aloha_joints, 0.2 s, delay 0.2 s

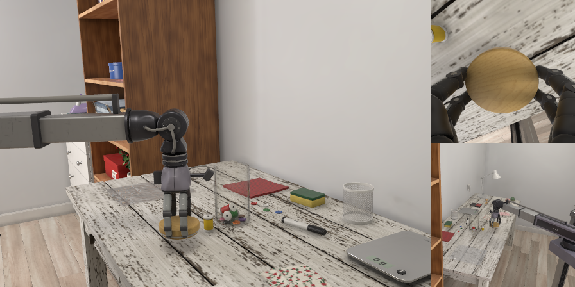R joints 74 154 178 0 -90 90, 279 -779 66, 0 0 -100, -96 -28 0, 87, tips 19 -53 147, 18 50 147, -18 49 147, -18 -52 146. Torso joints 762. Camera -626 -1162 458, 94 29 -20, 29 -96 -4
[1.284, 0.154, 0.178, -0.004, -1.572, 1.571, 0.69, 0.019, -0.053, 0.147, 0.018, 0.050, 0.147, -0.018, 0.049, 0.147, -0.018, -0.052, 0.146, 0.762]

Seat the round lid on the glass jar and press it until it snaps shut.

[1.284, 0.154, 0.178, -0.004, -1.572, 1.571, 0.57, 0.018, -0.032, 0.147, 0.018, 0.013, 0.141, -0.018, 0.015, 0.142, -0.018, -0.013, 0.141, 0.810]
